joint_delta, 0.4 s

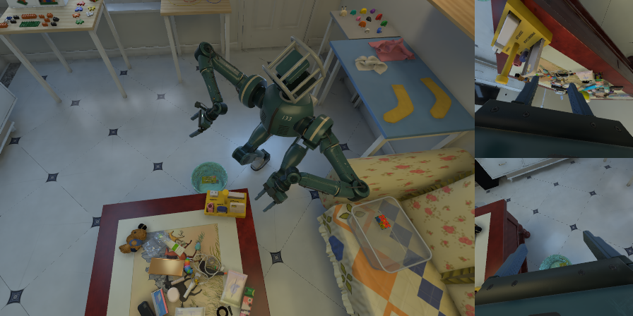R joints -29 130 34 138 68 -86 -58, 410 -331 748, 52 -53 -67, -71 -71 1, 110. L joints 69 68 -65 131 -125 68 50, 481 219 702, 68 -19 -71, 26 96 -1, 57. Torso joints 65. Base. Camera 864 367 1738, -41 -33 -85, -67 74 3

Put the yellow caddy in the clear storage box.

R501500500500500500499500 L548338478415546495397500 B500500500
